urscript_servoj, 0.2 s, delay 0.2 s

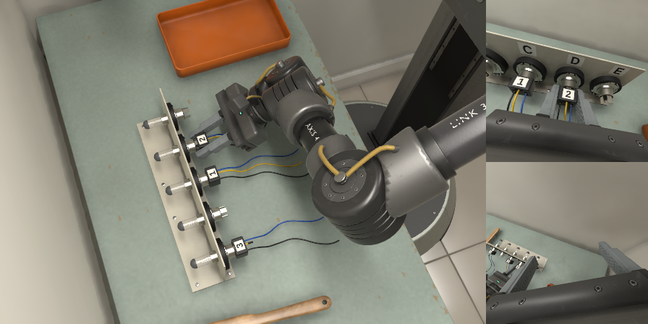R joints 118 -19 118 111 84 -20 -31, 607 -272 354, 60 32 -73, 50 -86 3, 110. L joints 62 7 -114 97 -25 -86 -44, 520 6 52, 83 -5 -56, -6 -100 0, 29. Torso joints 817. Camera 664 456 1016, -19 -36 -91, -92 40 3
servoj([2.0636, -0.3403, 2.0631, 1.9459, 1.4594, -0.3495, -0.5393]) # right
rq_move(0) # right
servoj([1.0850, 0.1239, -1.9865, 1.7009, -0.4279, -1.4947, -0.7614]) # left
rq_move(187) # left
set_torso([0.817])

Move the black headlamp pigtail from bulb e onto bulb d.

servoj([2.0557, -0.3360, 2.0646, 1.9255, 1.4525, -0.3501, -0.5230]) # right
servoj([1.1120, 0.1104, -1.9954, 1.6406, -0.4211, -1.4358, -0.7563]) # left
rq_move(255) # left
